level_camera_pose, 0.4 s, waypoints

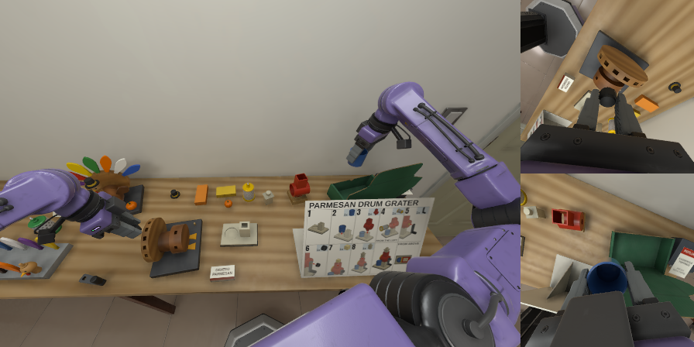R 344 389 480, -7 99 14, 84 -2 54, 56. L -358 456 237, 22 97 13, -51 0 86, 27. Base. Camera 1547, 0 71 71, 100 0 0
R586597370493599514584498554056 L410614309522597513449500586027 B500500500

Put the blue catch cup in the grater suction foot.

R557611371488599509566501575052 L410614309522597513449500586023
